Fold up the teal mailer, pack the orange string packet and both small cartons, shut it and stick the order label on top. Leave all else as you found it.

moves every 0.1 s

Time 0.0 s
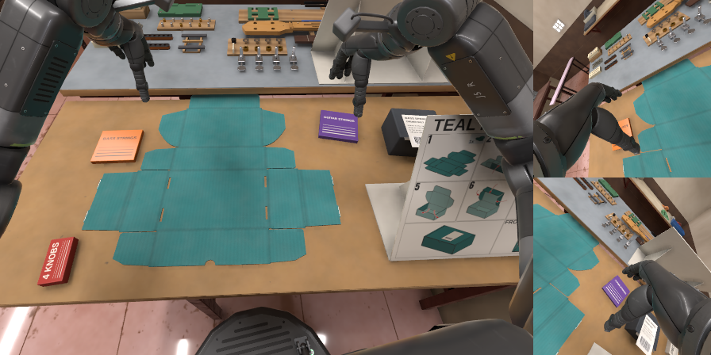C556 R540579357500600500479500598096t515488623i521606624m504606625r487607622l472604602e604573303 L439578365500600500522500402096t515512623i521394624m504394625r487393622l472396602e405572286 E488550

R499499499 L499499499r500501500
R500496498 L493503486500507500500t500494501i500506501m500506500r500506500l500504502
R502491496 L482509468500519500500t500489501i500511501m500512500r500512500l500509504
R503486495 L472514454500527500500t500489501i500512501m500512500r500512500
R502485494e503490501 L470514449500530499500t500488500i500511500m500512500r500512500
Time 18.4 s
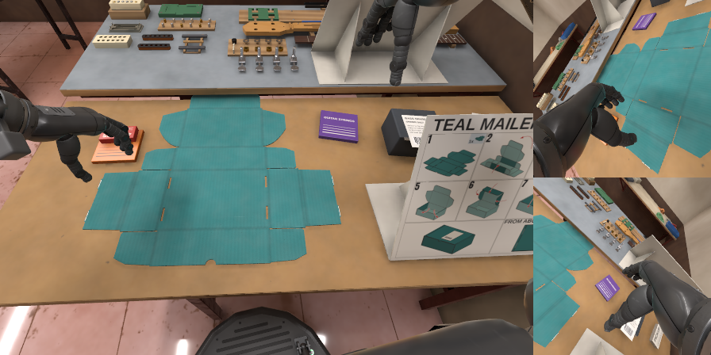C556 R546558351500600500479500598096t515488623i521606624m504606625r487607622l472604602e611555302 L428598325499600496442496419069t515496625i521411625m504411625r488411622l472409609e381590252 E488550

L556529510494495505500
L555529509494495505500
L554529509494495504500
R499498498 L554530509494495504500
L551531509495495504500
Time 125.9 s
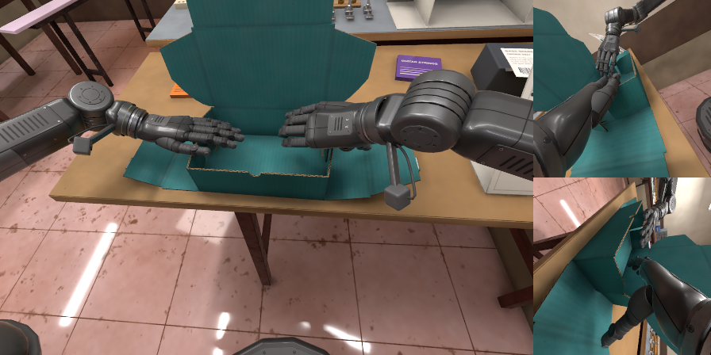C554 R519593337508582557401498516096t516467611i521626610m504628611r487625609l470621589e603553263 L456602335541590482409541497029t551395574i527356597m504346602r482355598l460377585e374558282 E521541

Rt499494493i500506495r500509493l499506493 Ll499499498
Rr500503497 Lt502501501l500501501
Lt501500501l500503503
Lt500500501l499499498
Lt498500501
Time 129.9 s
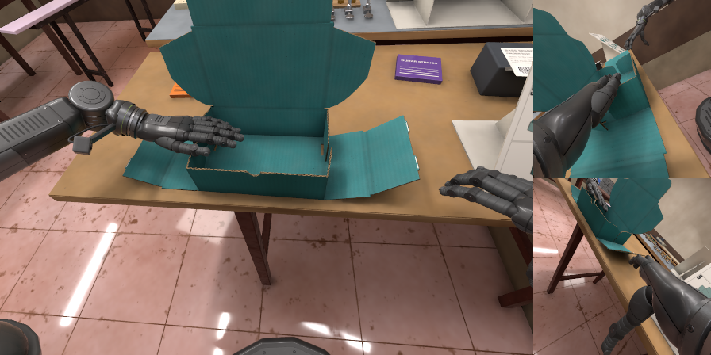C554 R572597289482595526445469577096t515464607i521630607m504630608r487631604l469625584e630553190 L456602335540590482409540497029t553395574i527356597m504346602r482355598l460378585e374559282 E521541

Lt502501501
R500500500 Lt499500501l500501501
Lt498500501l499500500
R500501501 Ll500499499
R501514506502499502500 Ll500499500
R501529512504499503500 Ll500499500
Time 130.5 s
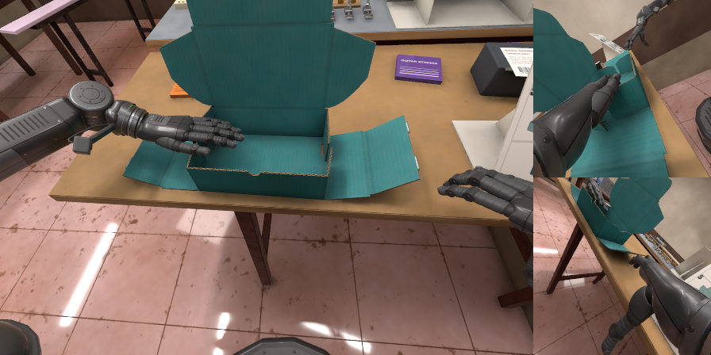C554 R572599291481595527445467577096t515464607i521630607m504630608r487631604l469625584e630553191 L456602335540590482409541497029t551395575i527356597m504346602r482355598l460377585e374559282 E521541

R500539516505499504500
R497537517506499504500 Ll500501501
R484524515e500510524
R468509512e500509527 Ll499500499
R458497510e498515528
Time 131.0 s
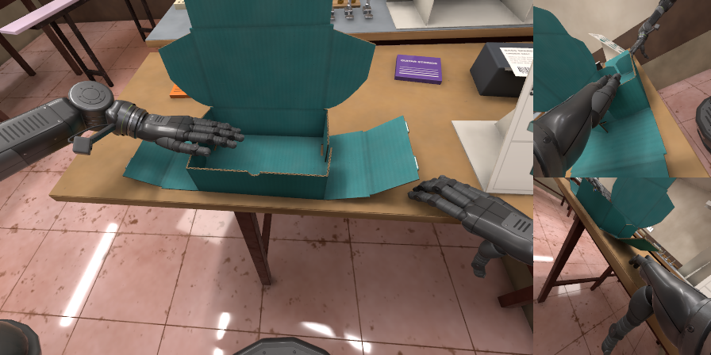C554 R565613299476591532446460573096t515464607i521630607m504630608r487631604l469625584e630560202 L456602335540590482409540497029t551395575i527356597m504346602r482355598l461379587e374559282 E521541

R457495509 Ll499498497
R459490510 Ll499498496
R460484510499500499500 Ll499498496
R463479510497500498500 Ll499498495
R464476509496500497500
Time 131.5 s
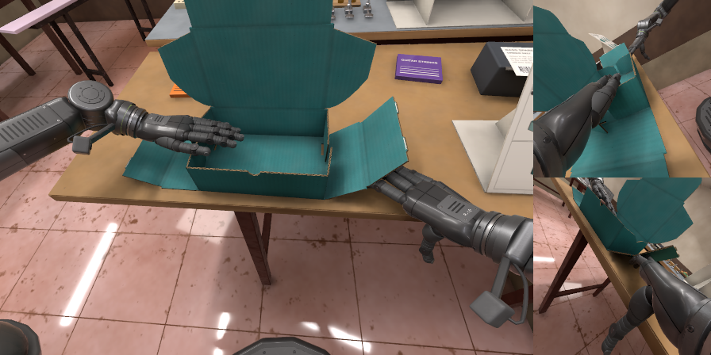C554 R544607303477592530445462574096t515464607i521630607m504630608r487631604l469625584e627569218 L456602335540590482409540497029t551395575i527356597m504346602r482355598l460377586e374558282 E521541

R466478508496500496500 Lt499500500l500499496
R470482506496500496500 Ll500498496
R493494500499500499500i501500499 Ll500500499
R518506493502500501500 Ll500500501
R533514489503500502500i503502498 Ll500501503
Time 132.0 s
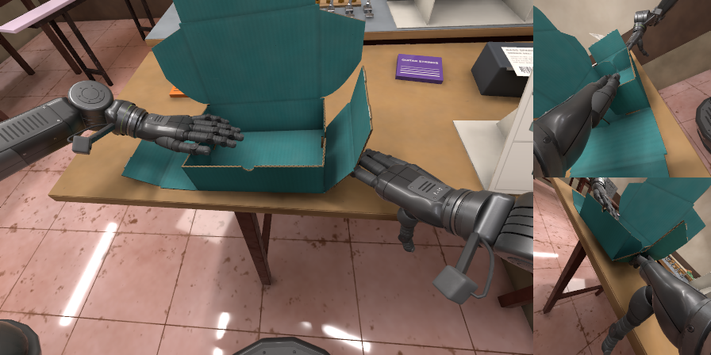C554 R537602305480594527444467576096t515464607i520629607m504630608r487631604l469625584e624570227 L456602335541590482409541497028t550395574i527356597m504346602r482355598l460376581e374558281 E521541

R536514489503499503500
R537507491 Ll500501502
R537499492500500500500e509477469 Ll500501502
R537490493498501498500i499500500
R535485494497500497500i499500501 Ll500500501
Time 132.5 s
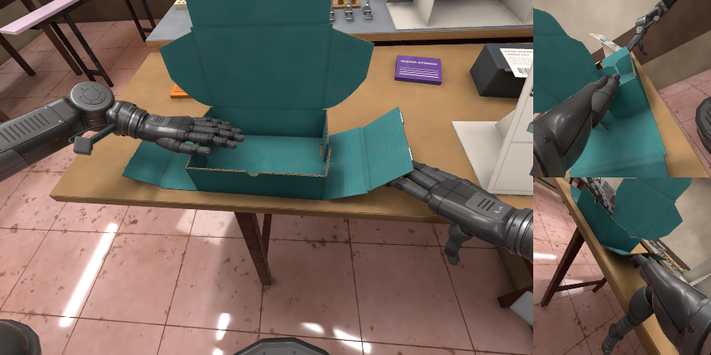C554 R556605301479594528445465575096t515464607i522630606m504630608r487631604l469625584e630562210 L456602335540590482409540497028t550395574i527356597m504346602r482355598l460377584e374559282 E521541

R531480496495500497500 Ll500501501
R526475499494500496500
R515480500
R506491500 Ll500501501
hold
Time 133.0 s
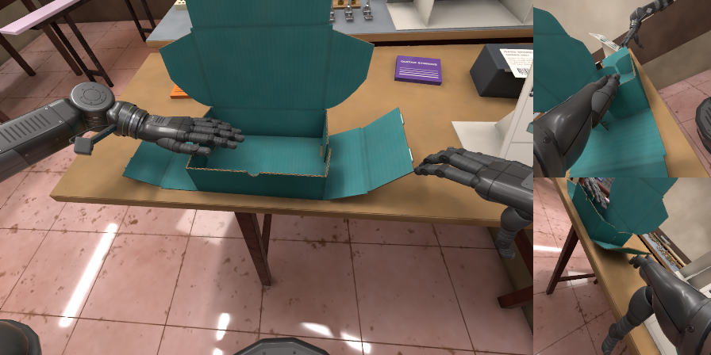C554 R567596300483596522443472577096t515464607i521630607m504630608r487631604l469625584e631556206 L456602335540590482409541497028t550395574i527356597m504346602r482355598l460378585e374559282 E521541

Ll500501502
hold
R499498502500499500500t500504505i500494505m500494505r500495505l501496505 Ll499500500
R499497507500497499500t500511509i500488510m500489509r500490509l502491510
R500495511500496499500t500512509i500487510m500487510r500489509l502489511
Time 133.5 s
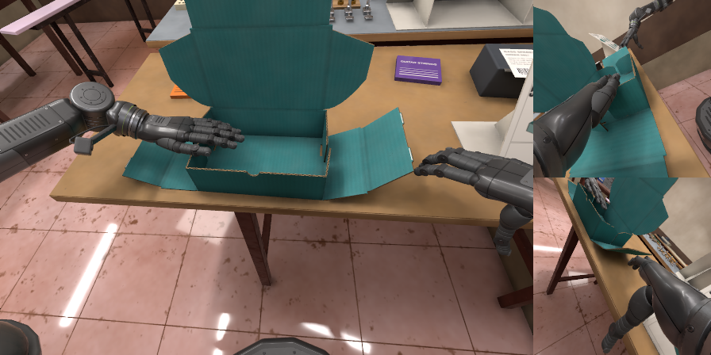C554 R567596301483596522442473576096t515468611i521625612m504625613r487626609l470621589e631557207 L456602335540590482409540497028t550395574i527356597m504346602r482355598l460378586e374559282 E521541

R500495512500496500500t500510506i500486509m500487509r500488509l501489510 Lt500501501
R499495512500496500500i500486508m500487507r500488508l501489509
R499495512500496500500t500504502i500488507m500488506r500488507l500490507 Lt501501501
R499495512500496500500t500503502i500488504m500488503r500488504l501491506 Lt502501501l501500500
R500496511500496500500t500505503i500488502m500489502r500488502l500491505 Lt504501501
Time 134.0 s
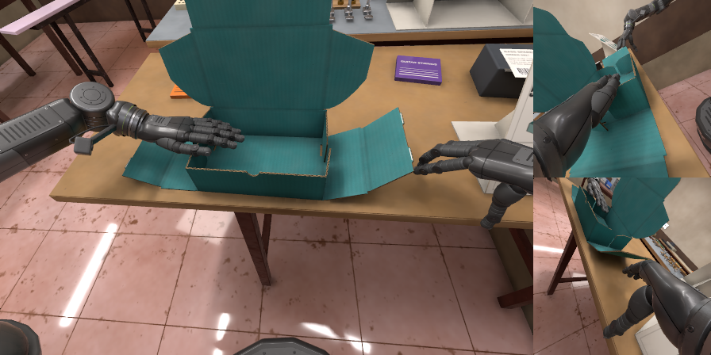C554 R566594308482596520436473572096t515480619i521603625m504605625r487607621l472604603e630557215 L456602335540590482409540497028t550395574i527356597m504346602r482355598l460378585e374559282 E521541

R499496511501496500500t500507504i500489500m500489500r500489501 Lt502501501
R499495511501495500500t500508504i500493499m500488500r500488500l500494503
R499496511500495500500t500511503i500492499m500488500r500488500l501493503 Lt499500501
R498496512500496500500t500512502i500495500m500495500r500490500l501492503 Ll499500500
R498496512500496500500i500495500m500495500r500495500
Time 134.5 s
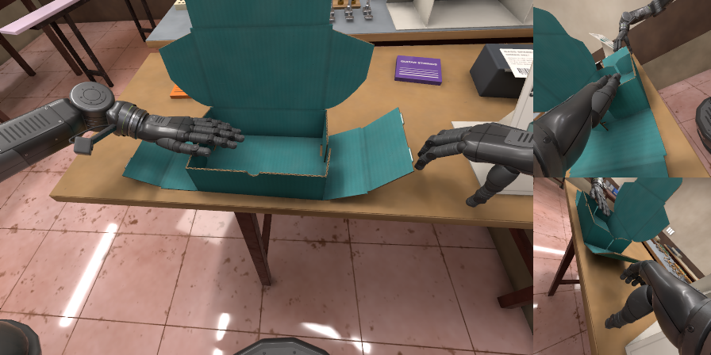C554 R566592314480596519431473567078t515494624i521588625m504587625r487588622l473592608e628559222 L456602335540590482409540497028t551395574i527356597m504346602r482355598l461377585e374559282 E521541

R498495511500496500500t500510500i500497500r500498500l500496501
R498496511500496500500t500512500r500499500e497498514
R498496511500496500500t500509501i500495500m500498500 Lt500501501
R498496511500495500500t500501500i500499500m499500500
R498495511501495500500t500501500m499500500
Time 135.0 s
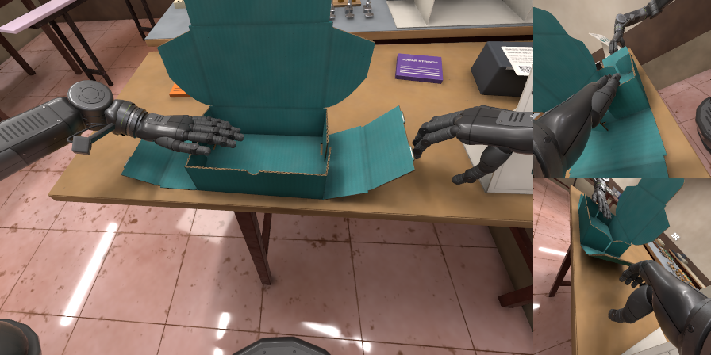C554 R565590320479596517426473561061t515507625i521583625m504584625r487585622l473588609e626558229 L456602335540590482409541497028t550395574i527356597m504346602r482355598l460377585e374558282 E521541

R497496511501496500500t501513499i500495500m500497500
R497497510500496500500t500500499i500501500m501500500 Lt500500501
R494495509500496500500t500499500
R486492507501496501500m500502500
R478487505502495502500 Lt501501500
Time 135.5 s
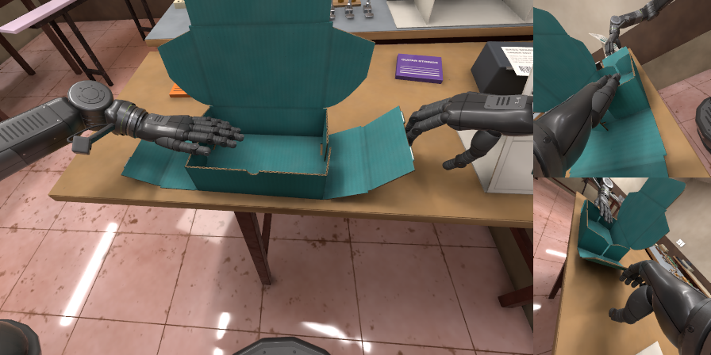C554 R561588325477596516421472555060t515509624i521584625m504584625r487585622l473588609e623559236 L456602335540590482409540497028t551395575i527356597m504346602r482355598l460377585e374558282 E521541

R474483505502492503500 Lt500501500
R472482506503491504500 Lt501501500
R470484507503490506500e488501520 Lt500500501
R469489506503491507500 Lt501500501
R468493506505492509500
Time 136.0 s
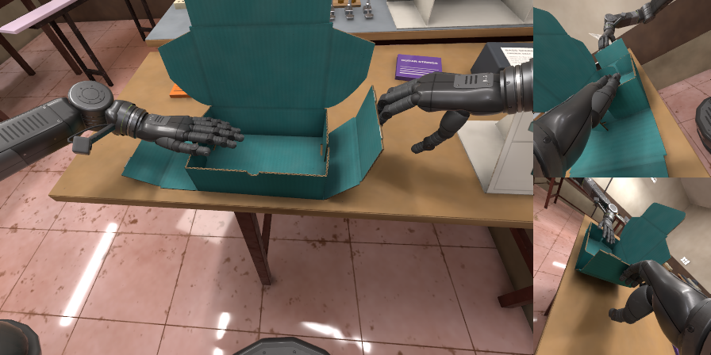C554 R548581328468593516417464542060t515509625i521584625m504584625r487585622l473588609e617559246 L456602335540590482409540497028t551395574i527356597m504346602r482355598l460377585e374558282 E521541

R467498505506493513500
R467500506507493516500 Lt499500501
R467502506507494517500 Lt499501501
R468505506507494519500e480536509 Lt500501501
R474506504506495517500i500502500
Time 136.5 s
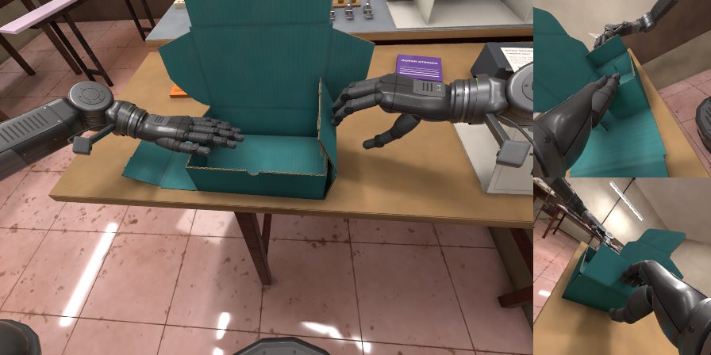C554 R528580332441578520426437526060t515509625i521583625m504585625r487585622l473588609e609574252 L456602335540590482409541497028t550395574i527356597m504346602r482355598l460377585e374558282 E521541

R486503502 Lt499500500
hold
R500498499500500500500
Ri501502500
Lt500500501l500501501
hold
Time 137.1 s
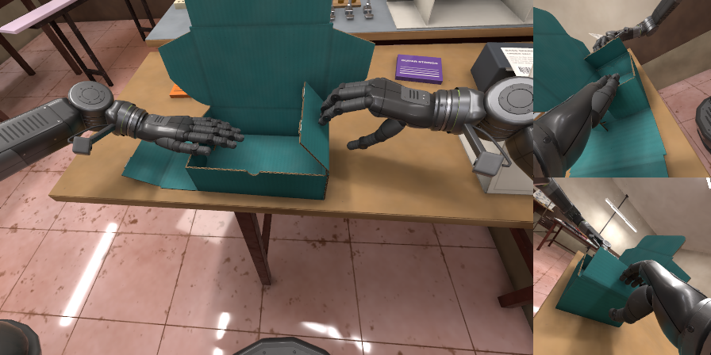C554 R525581333434572521431431522061t515509625i521585625m504585625r487585622l473588609e606579252 L456602335540590482409541497028t549394574i527356597m504346602r482355598l460378585e374558282 E521541

hold
R501500498
Lt500501501
Lt501501501
hold
Ri500500501 Lt501500501
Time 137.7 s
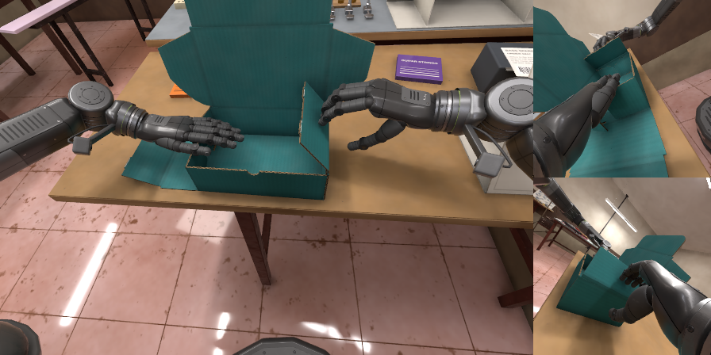C554 R525581332434572521431431522061t515509625i521586625m504585625r487585622l473588609e607579252 L456602335540590482409541497028t550395575i527356597m504346602r482355598l460378586e374558282 E521541

R499500499 Ll500499500
R489505500499496496500i500499500 Lt501501500
R478511502498492491500
R474512504497491485500i500499500 Lt502501500l500500499
R477509505496492481500
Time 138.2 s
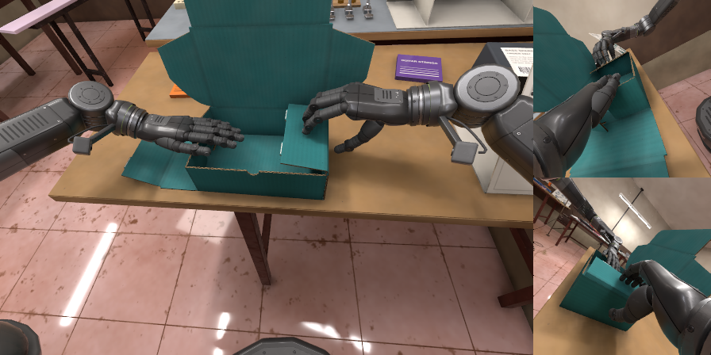C554 R517585333443581513420442517061t515509625i521585626m504585625r487585622l473588609e602575259 L456602335540590482409540497028t551395574i527356597m504346602r482355598l460377585e374558282 E521541

R483506505496493478500e483463528 Ll499499499
R488505504496495477500 Ll499500501
R491505503497496477500 Lt501501501
R491506502497496479500 Ll500501501
R494504501498497486500i500500499 Lt500501501l500501502
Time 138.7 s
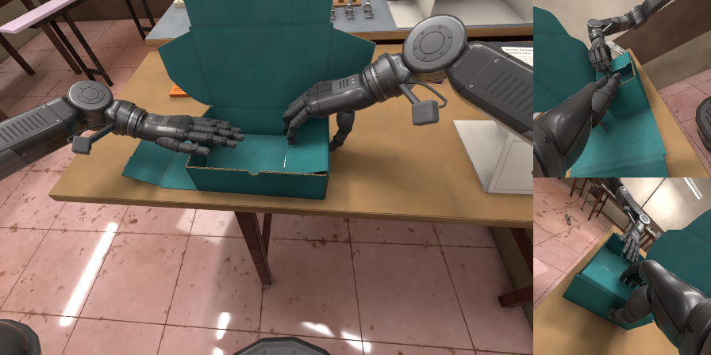C554 R512589335477597503403477512063t515507625i521585626m504585625r487585622l473588609e592558271 L456602335540590482409541497028t552395574i527356597m504346602r482355598l460377585e374558281 E521541

R497501500499499494500t500504500r500496500l500496500 Ll500501501
Rt500510500i500499500m500499500r500495500l500495500 Lt499500501l500501500
hold
Ri500498501m500498500 Ll500499499
R500500499500500500500t499508500
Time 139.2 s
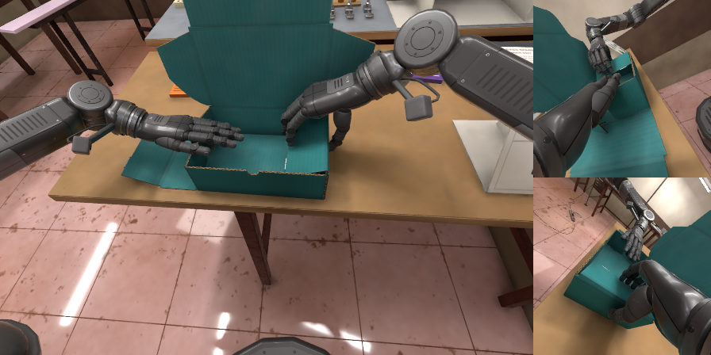C554 R512589335480598502403480512061t516508625i521584626m504585625r488581622l473583609e590556272 L456602335540590482409541497028t551395574i527356597m504346602r482355598l460378587e374558281 E521541

R501504500500499497500 Ll500499498
R502508500500498493500t499508500i500498500 Ll500499498
R504510501500497493500t499508500i500496500m500498500r500499500l500499500
R505510500499497494500i500495499m500497500r500498500l500498500
R505510501499498495500t500506499i500495499m500496500r500497500l500497500 Ll499498496
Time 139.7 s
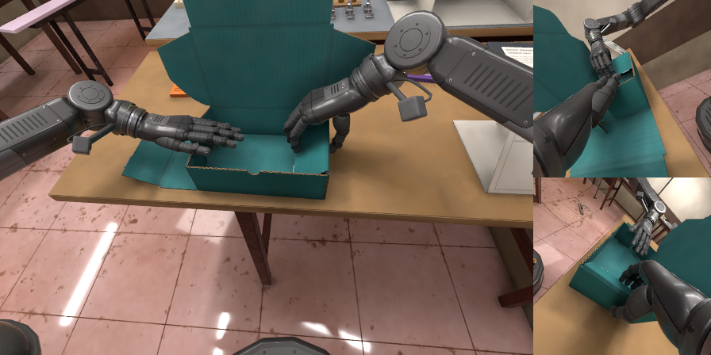C554 R515593335490599500401490508050t515516625i521580625m504582625r488579622l473581609e588555274 L456602335540590482409541497028t551395574i527356597m504346602r482355598l461379587e374558281 E521541

R505508501500498495500t500505499i500495499m500496499r500496500l500496500 Lt501501500l499498496
R504507501500499495500t500504499i499495500m500496500r500495500l500495500 Ll498497495
R503506500500499495500t500505499m500496500 Ll498497494
R503504500500500496500t500505500r500497500l500497500 Lt500500501l499496493
R503503500500500497500i500497500m500497500r500497500l500497500 Lt501500501l499496492
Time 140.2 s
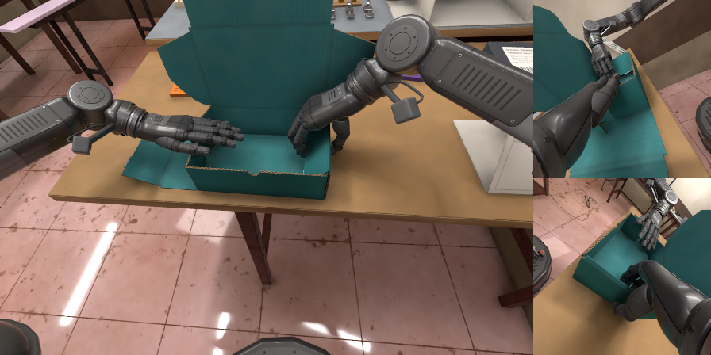C554 R516597336498600500400498507038t515522624i521576625m504576625r488573622l473575609e586554275 L456602335540590482409541497028t551395574i527356597m504346602r482355598l460376584e374558281 E521541

R503502500500500498500t500504500i500496500m500497500r500497500l500497500e498495501 Lt500500501l499497493
R503501500500500498500t500504500m500497500r500497500l500497500 Ll499496492
R503500499i500496500m500497500r500497500l500497500 Ll499497493
R503501499t500504500i500495500m500497500r500497500l500497500 Ll500499496
R503501499t500505499i500494499m500496499r500497500l500497500 Lt500501501l500502500
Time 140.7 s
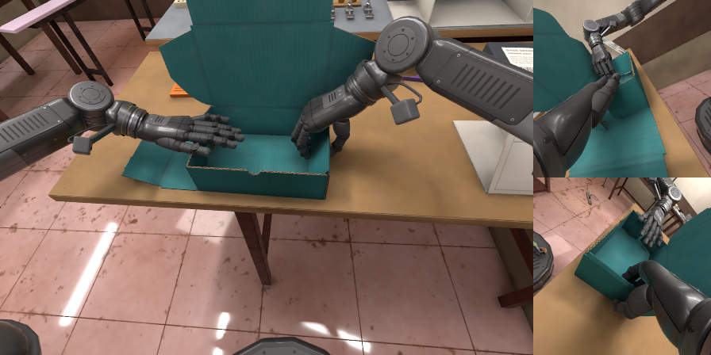C554 R518598336500600500400500507030t515527624i521572625m504572625r488569622l472570609e586553275 L456602335540590482409540497028t551395574i527356597m504346602r482355598l459372575e374558281 E521541

R503500499t500506499i500494499m500496500r500497500l500497500 Lt501501501l500501502
Rt500507499i500493499m500495500r500498499l500497500 Lt500501501l500501502
Rt501507498i500493499m500495499r500497499 Lt502501501l500501503
Rt501509498i500492499m500495499l500498500 Lt501501501l501502503
Rt501510497i500491498m500494498l500498500 Ll501502504
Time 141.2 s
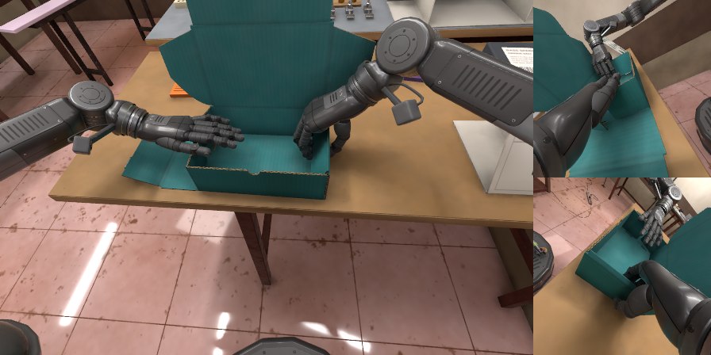C554 R518598336500600500400500506024t515531623i521570625m504569625r487567621l472567609e586553275 L456602335540590482409540497028t552395574i527356597m504346602r482355598l459374579e374558281 E521541

R501499499t501511497i499491498 Lt499500501
Rt501512497i499490498m500494499 Lt500501501l500501503
Rt501512497r500498500 Ll500501503
Rt501514496i500489497m500494498l500499500 Lt499500501l500502503
Rt502516495i500488497m501493497r500498499l500498500 Lt500500501l500501502
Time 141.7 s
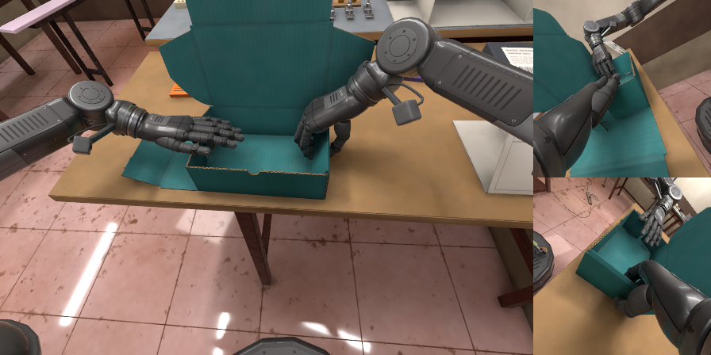C554 R518598336500600500400500506021t515532623i521568625m504567625r487566622l472565609e586553275 L456602335540590482409540497028t551395575i527356597m504346602r482355598l460376583e374558281 E521541

Rt502517495i500488497m501492498r500497499 Ll500502502
R500498499 Ll500502503
R500498499t502518494i499487497m500493498 Lt500501500
Rt502520493i499486496m500492497l500499500 Lt501501500l500502503
Rt502521492i499486496m500491497
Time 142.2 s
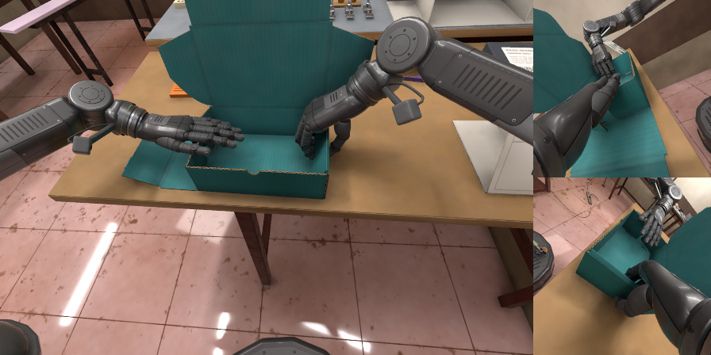C554 R518598336500600500400500507018t515533623i521566625m504566625r487564621l472563609e586553275 L456602335540590482409540497028t551395575i527356597m504346602r482355598l460378586e374558281 E521541

Rt502522492i500485496l500499500 Ll500501501
Rt503523491i500485495r500498500 Lt501500500
Rt503524490m500491496 Lt499500500
hold
Rt503525490i499484495r501497499
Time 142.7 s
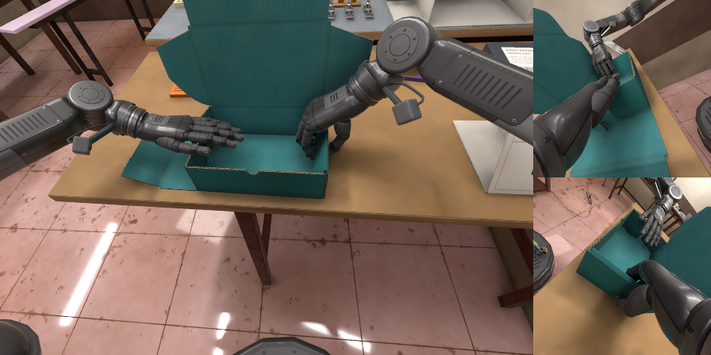C554 R518598336500600500400500507014t516535622i522565625m504564625r487563621l472562609e586553275 L456602335540590482409540497028t550395574i527356597m504346602r482355598l460378586e374558281 E521541

Lt501500500
Rt503526489i499483494m501491496 Lt502501500l500499499
Lt501500500
Rt503527488i498483493m500491496r500497499
Lt501500501
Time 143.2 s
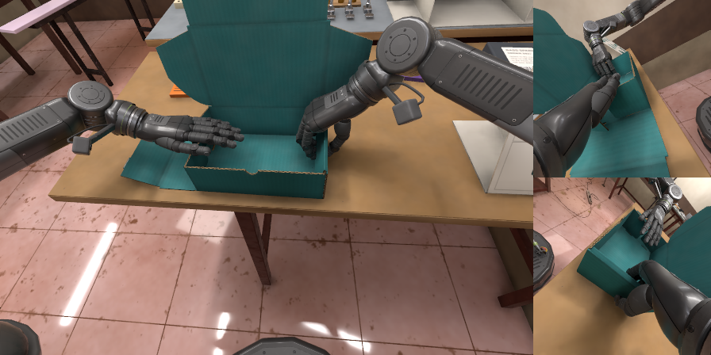C554 R518598336500600500400500507012t515537622i521564625m504563625r488562621l472562609e586553275 L456602335540590482409541497028t550395574i527356597m504346602r482355598l460377585e374558281 E521541

Rt504528487i499482493m500490496
hold
Lt499500500
Rt504528486i498479492m501488495r500496499l500498500 Lt500501500
Rt503523490i498482494m500490496r500497499 L500495500500499501500
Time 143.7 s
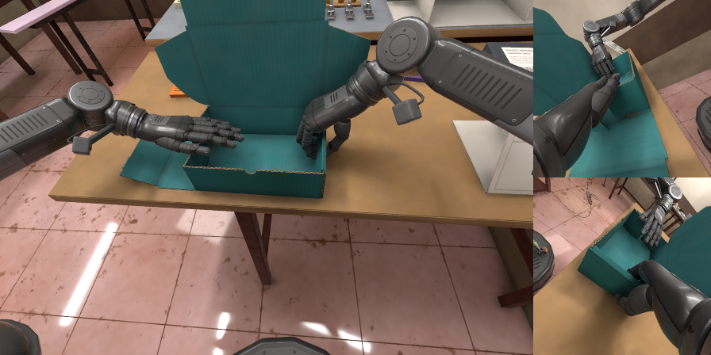C554 R518598336500600500400500507009t515539622i520563625m504562625r488561621l472561609e586553275 L456602335540590483409540497028t550395574i527356597m504346602r482355598l460377585e374558281 E521541

Rt503520492i499485494m500491496 L498485503501498501500l500500499
Rt503516494i500486495m500492497 L498470500504498506500t502500501
Rt503514495i500487495 L499457492508498512500t504500500l500500499
Rt502513495i500487496m501493497 L501449486511497517500l500500501
Rt502513496i500488496r500499500 L501448484511496519500l500500501
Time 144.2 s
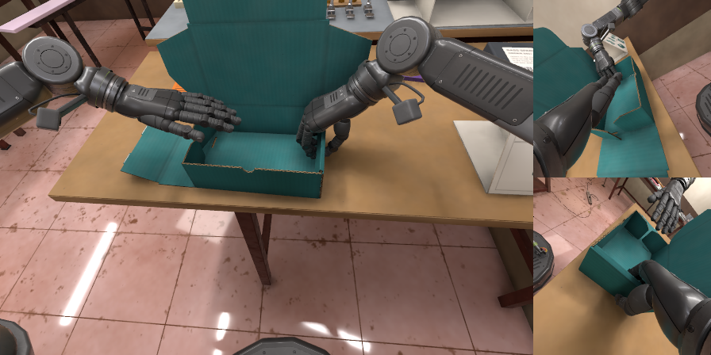C554 R518598336500600500400500506009t515538622i520563625m504562625r488560620l472560609e586553274 L455586333527596493404527497029t555396574i527356597m504346602r482355598l460377584e372552278 E521541

Rt502512496i500489496 L500462488508497515500t501501500
Rm500494497 L500481494
hold
hold
Rt501511496 L501498499500500500500
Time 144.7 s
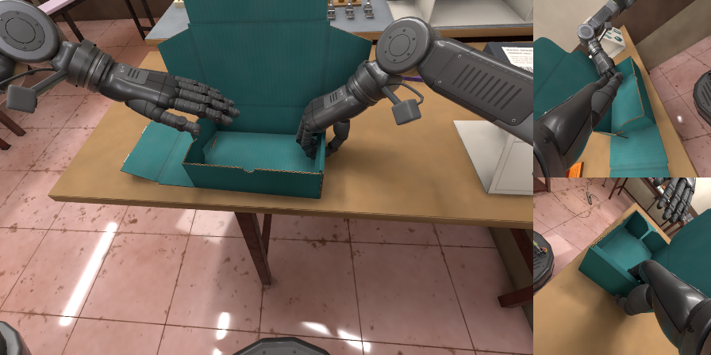C554 R518598336500600500400500507009t516538622i521563625m504562625r488560621l472560609e586553274 L454577331514599500401514496030t556397574i527356597m504346602r482355598l460377585e372551278 E521541

Ri500490497
Lt500499500
hold
hold
Lt500501501i500509509m500502502
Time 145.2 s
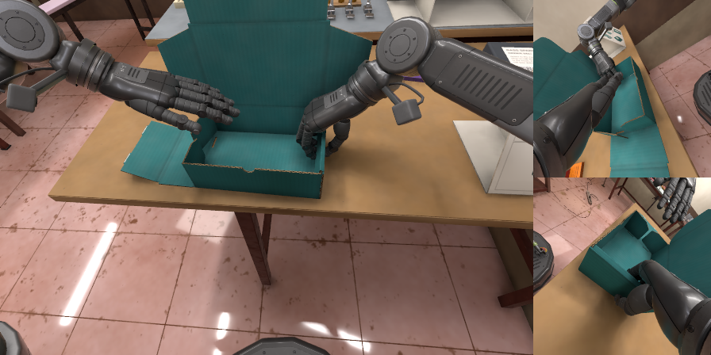C554 R518598336500600500400500507010t516538622i521563625m504562625r488560621l472560609e586553274 L454577331514599501401514495029t556396574i527357597m504347602r482355598l460377585e372551278 E521541

Lt503508508i498546523m500526518r501512511l500503502
Lt501519517i495588505m501582519r504556524l503528518
L500499499t491528522i494587460m501606478r507598498l512570510
Lt477529518i496551449m501578442r506588453l517579475
Lt480518511r507546439l512553455
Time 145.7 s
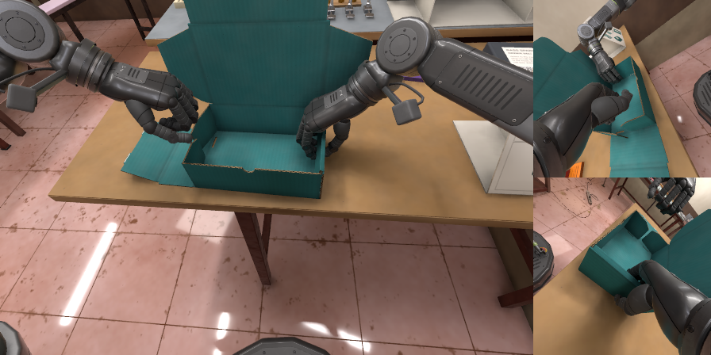C554 R518598336500600500400500507010t516538622i521563625m504562625r488560621l472560609e586553274 L454577331514599500401514495000t541427599i520459572m505460577r491461582l473460582e372551278 E521541

Lt488509505i500501491l507514462
Lt496505502i500500494m500500493l503500484
Lt501503501r500500496
Lt514515509
Lt513516509
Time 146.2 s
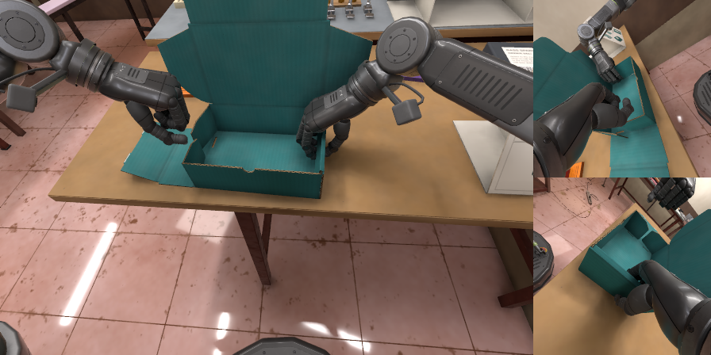C554 R518598336500600500400500507010t516538622i521563625m504562625r488560621l472560609e586553274 L454577331514599501401514495000t542440608i520459564m505460564r490463559l478463556e372551278 E521541

Lt511517509
Lt508518507
Lt507519506
Lt507520505
Lt506520503
